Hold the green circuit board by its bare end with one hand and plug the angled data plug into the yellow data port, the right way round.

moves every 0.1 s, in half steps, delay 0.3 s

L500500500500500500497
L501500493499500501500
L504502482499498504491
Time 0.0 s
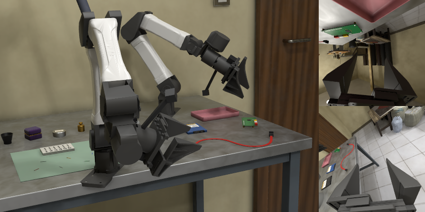C513 R518582506582546535524528407075 L578586662582550473543476587075

L509506459497494509500
L512512433496490513490
L516518412495488517500
L520522397493486521489
L521526392495486523500
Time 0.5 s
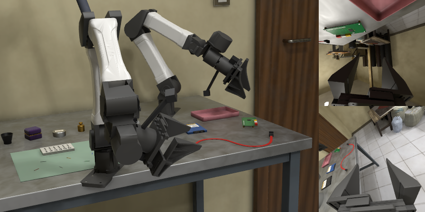C513 R518582506582546535524528407075 L579587657581553474542479588054

L521528389493486524489
L519528389495486526500
L519526389495486526490
L519524392496484524500
L517524397496484524494
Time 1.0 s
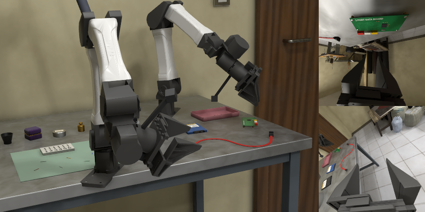C513 R518582506582546535524528407075 L584591632574564479535491593031

L513528409496486521500
L509534425496490518500
L505536446499492513500
L501530467500494508500
L500520486
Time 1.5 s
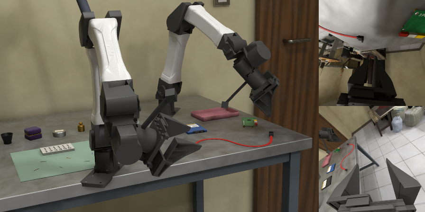C513 R518582506582546535524528407075 L589597608564575483525501597015

hold
hold
hold
hold
L497508500499502501500
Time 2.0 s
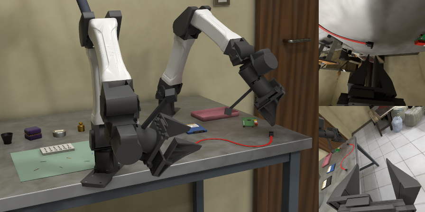C513 R518582506582546535524528407075 L589601602561578484522503597015

L493516499497504500500
L491526497497506500500
L494528497496506499500
L496522496
L496516496
hold
L500506497500502500500
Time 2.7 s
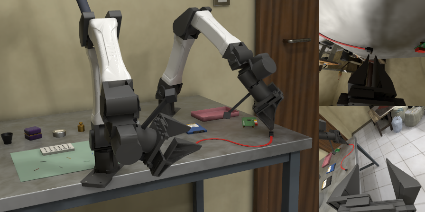C513 R518582506582546535524528407075 L588605602560578481525504597015

hold
L499504496500502500497
hold
L500504497500502500497
L500506500500502500497
hold
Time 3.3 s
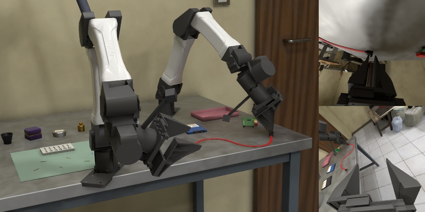C513 R518582506582546535524528407075 L588607602561577480525505597013

L497506500501500501497
hold
hold
hold
hold
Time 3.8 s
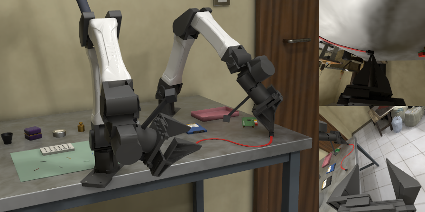C513 R518582506582546535524528407075 L588607601561576480526505596003

R501500504496496499500
R503500511491494497500
R506502523483488495500
R507502535474482492496
R510500544469476489500
R510498547467474488497
R512500548466474486500
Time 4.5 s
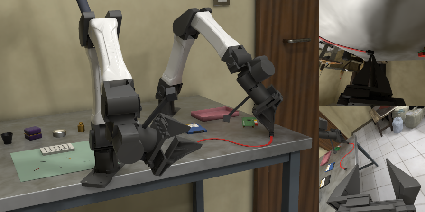C513 R518582508581546536528523407075 L588607601561577480526505597003

R515502548466474486500
R515502548466474486500
R515504548467474485496
R515504548467474482500
R515504548467474482500
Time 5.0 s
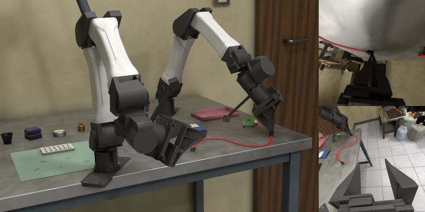C513 R521581519579546540547496412068 L588607601561577480526505597003

R512502548466474481500
R510502549469474481496
R510500549469474478500
R512500548469474478500 L497504503
R512502545469474478500 L496494501
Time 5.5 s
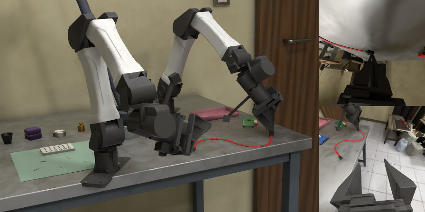C513 R525581530577546545561468428064 L588607601561577480526505597003

R512502545470474476496 L494482500500500503500
R512502548471474475500 L493464501497498506500
R512500548473474473500 L489452500492496509500
R512500548473474471500 L482452504485492513500
R513500549473474471497 L475460512479488519500
